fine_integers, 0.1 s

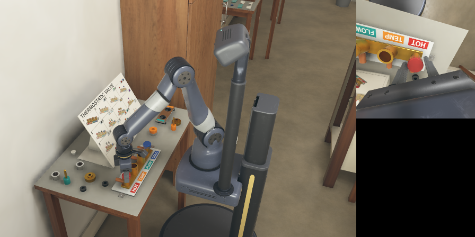R 349 265 69, 0 0 -100, -50 86 0, 44. Base. Camera -205 1280 1218, 25 -77 -59, -95 -32 3
34880,26476,6906,8174,-30316,-1,4363,0,0,0

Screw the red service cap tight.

34933,26476,6949,7642,-30448,14,2763,-17,-24,0
